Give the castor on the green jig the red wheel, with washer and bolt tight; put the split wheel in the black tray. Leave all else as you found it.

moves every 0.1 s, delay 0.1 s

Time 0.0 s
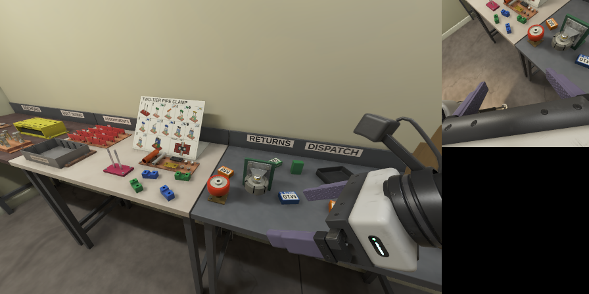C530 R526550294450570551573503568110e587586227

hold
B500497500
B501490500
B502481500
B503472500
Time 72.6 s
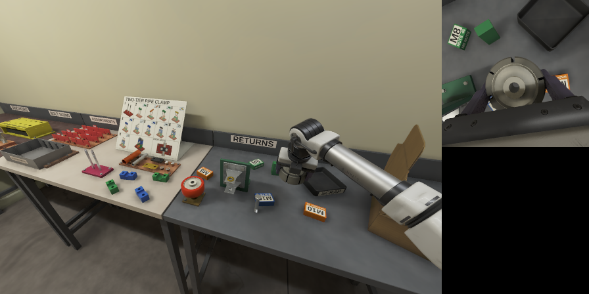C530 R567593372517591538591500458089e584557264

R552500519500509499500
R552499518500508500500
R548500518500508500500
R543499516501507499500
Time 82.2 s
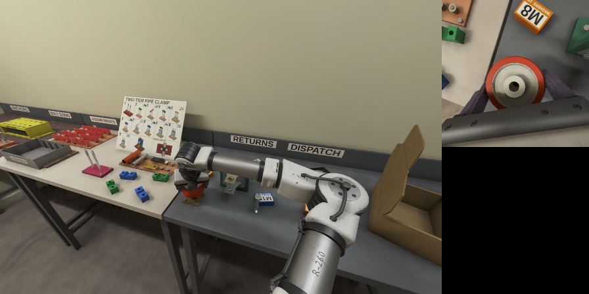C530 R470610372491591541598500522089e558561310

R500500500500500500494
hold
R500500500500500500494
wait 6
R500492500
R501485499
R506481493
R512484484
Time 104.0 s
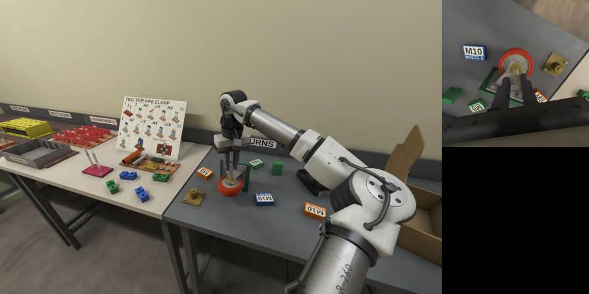C530 R507583367500600500406500467020e563550301

R500517500
R500513500
R500509500
R500508500
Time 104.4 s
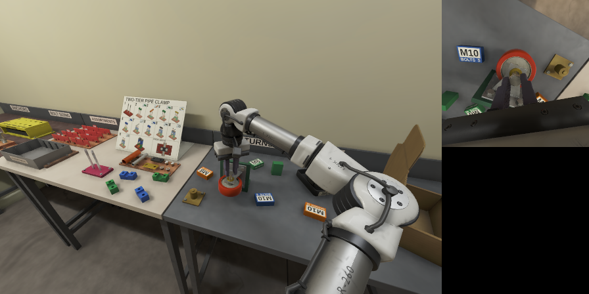C530 R507590367500600500406500467020e565552300

hold
hold
R500502500
R500501499500503501500
R500501499500521501500
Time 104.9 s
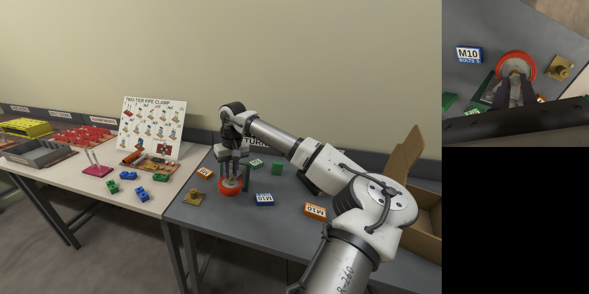C530 R507591367501600500406501467020e565552300

R500501499500542501500
R500501499500554501500
R500501499500557500500
R500501499500557500500
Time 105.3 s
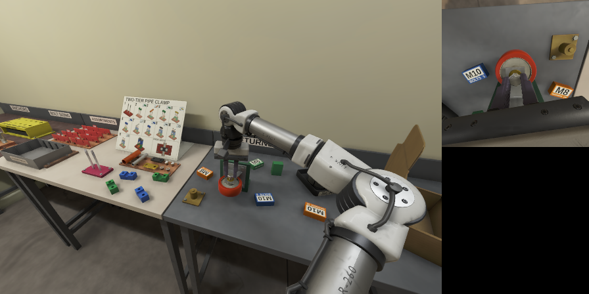C530 R507591367500600500402500522020e565549299

R500501499500557500500
R499501499500557500500e499493497
R499501499500557500500
R499501499500556500500e501501500
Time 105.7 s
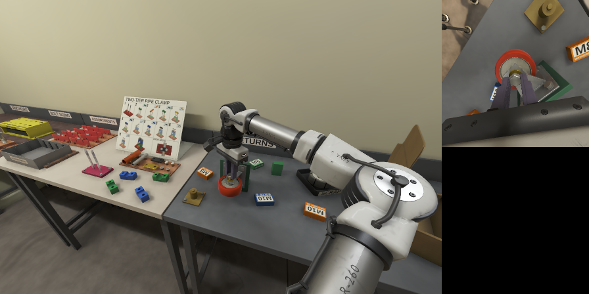C530 R507591367500600500447500585020e564544297

R499501499500556500500e501503501
R499501500500556500500
R499501500500557500500e500500500
R499501500500557500500e500500500
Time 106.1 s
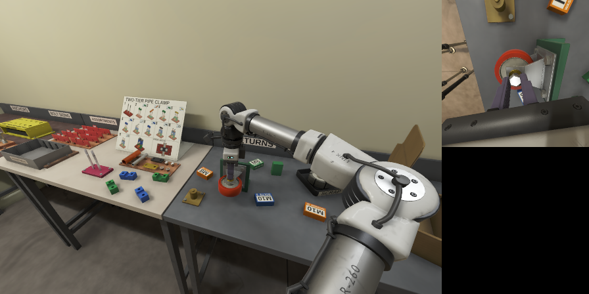C530 R506591367500600500521500598020e564544297

R499501500500556500500e501503501
R499501500500556499500e500501500
R499501500500556499500e499499500
R499501500500556500500e500502501
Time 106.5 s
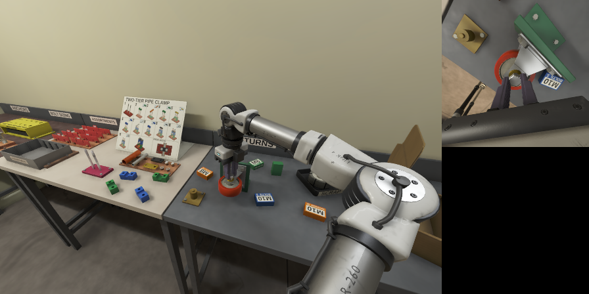C530 R507591367500600500584500554020e564544297

R500501500500556500500
R500501500499557499500e499499501
R500501500499557499500e499500501
R499500500500556500500e499500501
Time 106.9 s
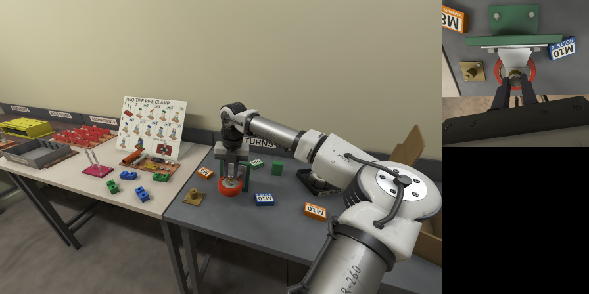C530 R507591367500600500598500479020e564543296

R500500500500556500500e500502501
R500500500499556500500
R500500500499556500500e500503502
R500500500499556500500e500501501
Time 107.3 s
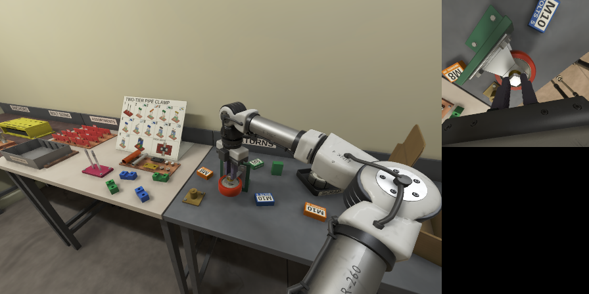C530 R506591367500600500555501417020e564543296

R500500500499557500500e499499501
R500500500499557500500e499499501
R500500500499553500500
R500500500499534500500e499497499
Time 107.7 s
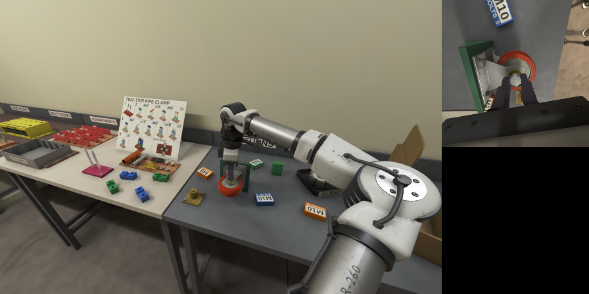C530 R507591367500600501481501402020e564543296

R500500499499514500500
hold
hold
R500500500499500500513
hold
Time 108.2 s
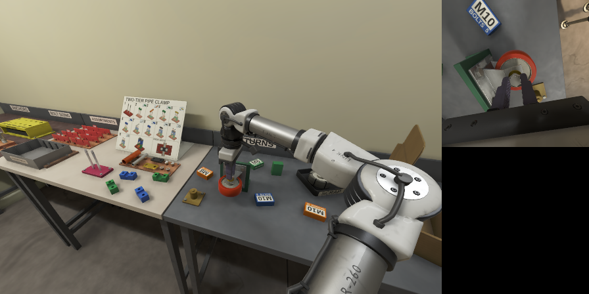C530 R506591367500600501461500408020e563542296

hold
hold
R500500500500496500500
R500500500500478500500
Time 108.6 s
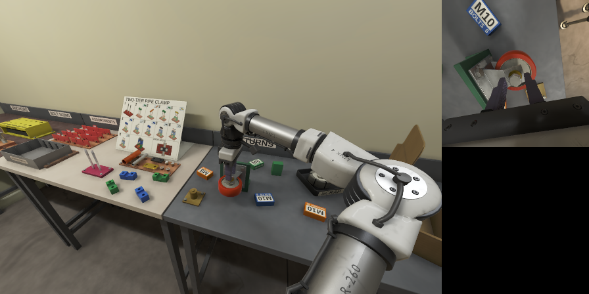C530 R506591367500600500460500408033e563542296

R500500500500457500500
R500500500500445500500
R500500500500442500500
R499500500500442500500e503519507
